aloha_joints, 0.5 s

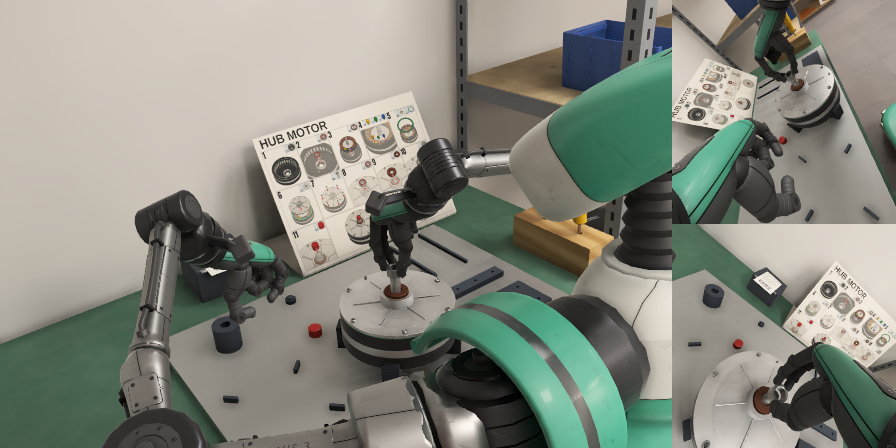R joints 94 27 -76 113 55 -98 80, 476 2 175, 0 0 -100, 100 -1 0, 18, tips 15 29 125, 24 61 126, 6 62 125, -10 43 56, -22 42 51. L joints 84 67 -60 100 111 -79 -39, 485 236 191, -1 0 -100, -31 95 0, 16, tips 17 -25 106, 17 -69 108, 6 -44 74, -10 -40 66, -21 -39 60. Torso joints 238. Base. Camera -269 554 742, 76 -46 -46, -56 -83 -9
[1.458, 1.165, -1.045, 1.747, 1.942, -1.383, -0.681, 0.17, 0.017, -0.025, 0.106, 0.017, -0.069, 0.108, 0.006, -0.044, 0.074, -0.010, -0.040, 0.066, -0.021, -0.039, 0.060, 1.647, 0.475, -1.329, 1.980, 0.962, -1.710, 1.399, 0.19, 0.015, 0.029, 0.125, 0.024, 0.061, 0.126, 0.006, 0.062, 0.125, -0.010, 0.043, 0.056, -0.022, 0.042, 0.051, 0.238, 0.000, 0.000, 0.000]

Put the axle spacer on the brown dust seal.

[1.458, 1.165, -1.045, 1.747, 1.942, -1.383, -0.681, 0.16, 0.017, -0.025, 0.106, 0.017, -0.069, 0.108, 0.006, -0.044, 0.074, -0.010, -0.040, 0.066, -0.021, -0.039, 0.060, 1.626, 0.480, -1.346, 1.989, 0.936, -1.696, 1.408, 0.04, 0.016, 0.041, 0.121, 0.023, 0.055, 0.124, 0.006, 0.057, 0.123, -0.010, 0.043, 0.056, -0.021, 0.042, 0.051, 0.238, 0.000, 0.000, 0.000]
